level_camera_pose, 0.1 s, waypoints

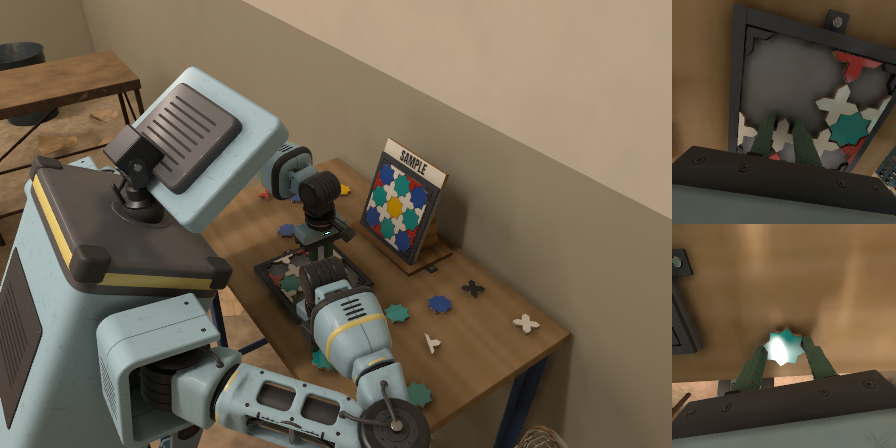R -24 855 692, 0 100 0, 68 0 -74, 52. L -37 846 960, 0 100 0, -83 0 -55, 26. Base. Camera 878, 0 60 80, 100 0 0
R494714423500600500568500426052 L491712490500600500417500445026 B500500500

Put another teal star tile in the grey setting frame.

R493707428500600500567500426047 L489707496500600500417500445066
